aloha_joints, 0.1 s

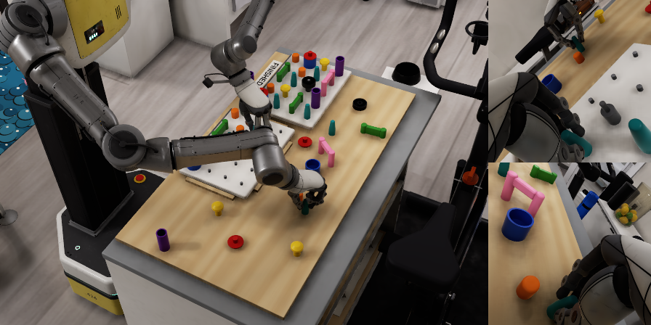R joints 55 22 -48 61 65 -53 -17, 785 -74 873, 0 0 -100, 61 79 0, 10, tips 16 34 134, 25 60 135, 6 60 135, -11 44 66. L joints 65 49 -84 116 -152 63 -99, 541 90 891, 7 -3 -100, -96 28 -7, 7, tips 16 -35 134, 27 -58 135, 6 -59 135, -11 -47 60. Torso joints 806. Base. Camera 1244 -1077 2190, -37 58 -72, 87 50 -5
[1.136, 0.861, -1.463, 2.021, -2.651, 1.096, -1.721, 0.07, 0.016, -0.035, 0.134, 0.027, -0.058, 0.135, 0.006, -0.059, 0.135, -0.011, -0.047, 0.060, 0.967, 0.390, -0.841, 1.059, 1.127, -0.928, -0.297, 0.09, 0.016, 0.034, 0.134, 0.025, 0.060, 0.135, 0.006, 0.060, 0.135, -0.011, 0.044, 0.066, 0.806, 0.000, 0.000, 0.000]

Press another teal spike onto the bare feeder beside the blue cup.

[1.117, 0.849, -1.474, 1.993, -2.669, 1.076, -1.721, 0.00, 0.018, -0.058, 0.126, 0.023, -0.046, 0.131, 0.006, -0.047, 0.130, -0.011, -0.047, 0.060, 0.974, 0.383, -0.841, 1.039, 1.135, -0.927, -0.308, 0.00, 0.016, 0.044, 0.132, 0.024, 0.054, 0.133, 0.006, 0.055, 0.133, -0.011, 0.045, 0.063, 0.804, 0.000, 0.000, 0.000]
